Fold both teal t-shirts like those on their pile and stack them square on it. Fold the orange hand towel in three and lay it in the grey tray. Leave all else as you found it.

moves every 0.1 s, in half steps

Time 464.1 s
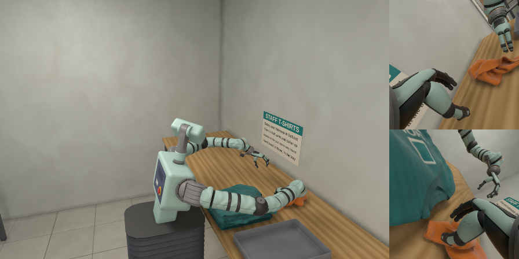C518 R627724583505596528456478587033t513517604i518562605m503564605e575686514 L615699647529595490409531528052t513493604i518428605m504428605e515672691

R499530498504492501500t500506499i500495499m500497499e498528546
R499532498502492501500t499496501i500502501m500500501e496518547
R499530498502494501500m500499500e497508551
R498530499502496501500t500496501e495506551
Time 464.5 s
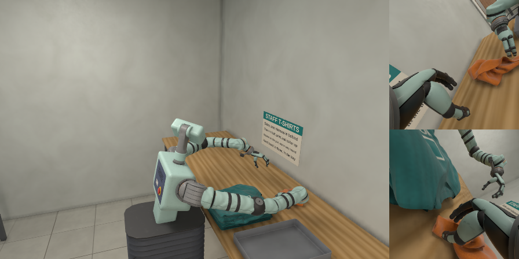C518 R628732583502595531451474583031t513518604i518561605m503563605e575691522 L614699647529595490409531528052t513493604i518428605m504428605e515672691

R496526499502496501500i500501500e496496553
R494520500 L498498499
R494510500500498500500
R493504498
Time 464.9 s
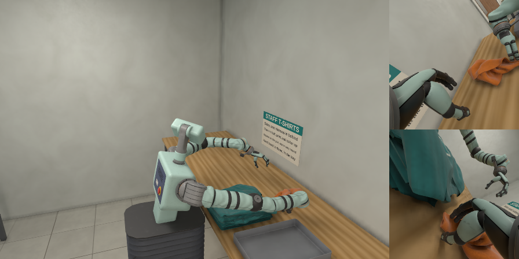C518 R628737583500595532450472582033t513516605i518562606m503562605e574690531 L615699647529595490409531528052t513493604i518428605m504428605e515672691

hold
hold
hold
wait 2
R491496498t500503499i500498499
